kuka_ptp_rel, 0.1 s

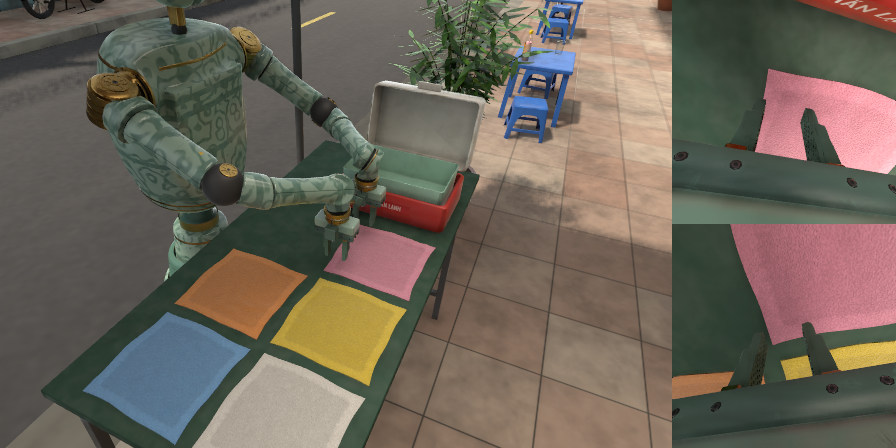R joints 71 7 -91 62 -135 89 -60, 511 -31 53, -1 1 -100, 100 1 -1, 40. L joints 55 22 -62 73 86 -106 -13, 517 155 51, 0 0 -100, 100 0 0, 40. Torso joints 373. Base. Camera 912 -913 854, -34 74 -59, 90 43 2

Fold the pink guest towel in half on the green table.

R: PTP_REL {A1 -0.64, A2 -0.65, A3 -0.01, A4 -1.65, A5 0.10, A6 -0.90, A7 -0.49}
L: PTP_REL {A1 -0.29, A2 -0.67, A3 -0.06, A4 -1.59, A5 -1.03, A6 1.33, A7 -1.28}
